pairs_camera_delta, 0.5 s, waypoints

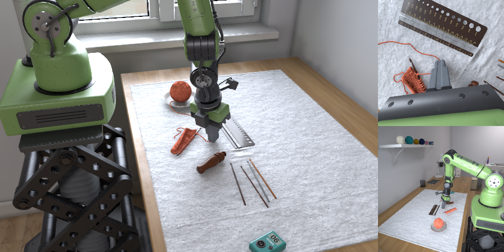R 68 29 970, 15 70 70, 79 35 -51, 0. Camera 584, 0 -83 -56

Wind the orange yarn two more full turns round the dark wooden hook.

position x=+2 y=-26 z=+44 rotation rx=+0.0 ry=-12.9 rz=-8.6
